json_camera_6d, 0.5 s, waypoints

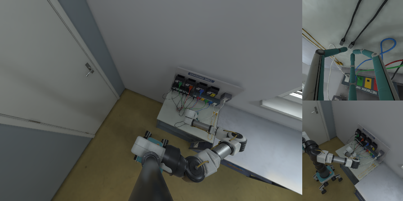R 522 187 1163, 56 23 79, -22 -89 41, 14, tips 0 -26 200, 6 3 200, -6 4 200. Base. Camera 1937, -1 -42 -91
{"arm": {"position": [0.522, 0.187, 1.163], "rotation": [-0.799, 0.401, 0.448, -0.215, -0.887, 0.410], "gripper": 0.014, "thumb": [0.000, -0.026, 0.200], "index": [0.006, 0.003, 0.200], "middle": [-0.006, 0.004, 0.200]}, "base": [0.000, 0.000, 0.000]}

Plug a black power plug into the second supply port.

{"arm": {"position": [0.521, 0.202, 1.186], "rotation": [-0.799, 0.401, 0.448, -0.216, -0.886, 0.409], "gripper": 0.014, "thumb": [0.000, -0.026, 0.200], "index": [0.006, 0.004, 0.200], "middle": [-0.006, 0.004, 0.200]}, "base": [0.000, 0.000, 0.000]}
